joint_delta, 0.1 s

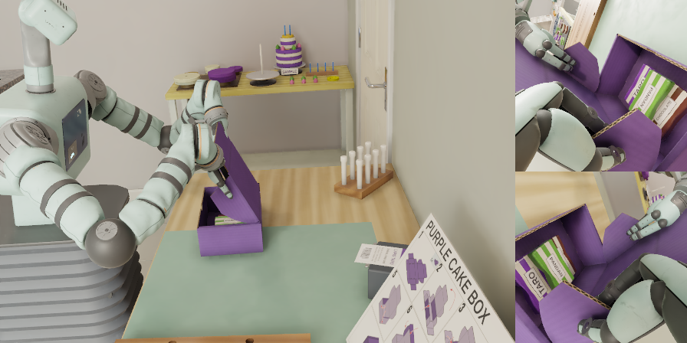R joints 52 49 -33 116 97 -84 -11, 480 -99 962, 38 0 -93, 0 100 0, 0, tips 13 21 104, 17 32 101, 4 33 103. L joints 44 28 -16 116 96 -111 -6, 478 86 962, 37 0 -93, -1 100 0, 0, tips 13 -21 104, 17 -32 101, 5 -33 102. Torso joints 231. Base. Camera 585 -1314 1533, -3 92 -40, 100 -1 -8

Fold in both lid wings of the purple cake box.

R415484521578361537468500t502513497i500496498m500500500 L416466506579371547415500t501487497i499504498m500500500 B500500500
